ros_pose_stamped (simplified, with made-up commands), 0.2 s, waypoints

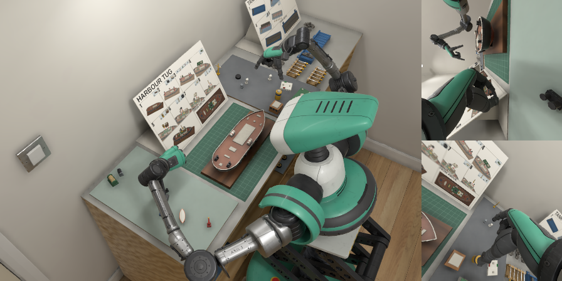R 468 -346 176, 1 1 -100, 100 -1 1, 72, tips 15 -12 123, 15 105 124, 6 44 74, -9 40 66, -21 39 60. L 594 168 57, 59 -43 -68, 54 84 -6, 6, tips 16 -33 124, 16 -63 126, 7 -45 63, -10 -43 56, -22 -42 51. Base. Camera 26 771 1155, 35 -53 -77, -84 -55 0
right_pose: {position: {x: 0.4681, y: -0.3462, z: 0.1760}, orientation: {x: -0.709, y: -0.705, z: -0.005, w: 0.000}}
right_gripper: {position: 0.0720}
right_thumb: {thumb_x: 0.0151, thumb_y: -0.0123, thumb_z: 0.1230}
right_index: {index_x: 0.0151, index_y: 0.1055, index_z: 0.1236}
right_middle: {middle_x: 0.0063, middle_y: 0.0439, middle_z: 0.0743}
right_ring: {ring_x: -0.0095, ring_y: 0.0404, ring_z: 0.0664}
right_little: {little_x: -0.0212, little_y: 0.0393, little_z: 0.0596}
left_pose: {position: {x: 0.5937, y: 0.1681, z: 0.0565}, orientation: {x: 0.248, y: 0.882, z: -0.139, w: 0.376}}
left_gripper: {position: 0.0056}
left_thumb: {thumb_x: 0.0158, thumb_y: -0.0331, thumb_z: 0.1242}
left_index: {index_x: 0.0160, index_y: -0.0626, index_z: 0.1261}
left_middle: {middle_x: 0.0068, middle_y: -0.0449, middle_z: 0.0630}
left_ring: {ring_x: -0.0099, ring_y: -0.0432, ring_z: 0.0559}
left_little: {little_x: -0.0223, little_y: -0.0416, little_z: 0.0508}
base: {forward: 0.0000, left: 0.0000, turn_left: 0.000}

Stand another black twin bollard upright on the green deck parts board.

right_pose: {position: {x: 0.4681, y: -0.3463, z: 0.1757}, orientation: {x: -0.709, y: -0.705, z: -0.005, w: 0.000}}
right_gripper: {position: 0.0717}
right_thumb: {thumb_x: 0.0149, thumb_y: -0.0120, thumb_z: 0.1231}
right_index: {index_x: 0.0154, index_y: 0.1057, index_z: 0.1242}
right_middle: {middle_x: 0.0063, middle_y: 0.0437, middle_z: 0.0748}
right_ring: {ring_x: -0.0096, ring_y: 0.0400, ring_z: 0.0668}
right_little: {little_x: -0.0209, little_y: 0.0389, little_z: 0.0598}
left_pose: {position: {x: 0.5987, y: 0.2094, z: 0.0455}, orientation: {x: 0.262, y: 0.853, z: -0.140, w: 0.429}}
left_gripper: {position: 0.0000}
left_thumb: {thumb_x: 0.0167, thumb_y: -0.0486, thumb_z: 0.1194}
left_index: {index_x: 0.0172, index_y: -0.0465, index_z: 0.1209}
left_middle: {middle_x: 0.0067, middle_y: -0.0449, middle_z: 0.0630}
left_ring: {ring_x: -0.0100, ring_y: -0.0433, ring_z: 0.0558}
left_little: {little_x: -0.0220, little_y: -0.0416, little_z: 0.0508}
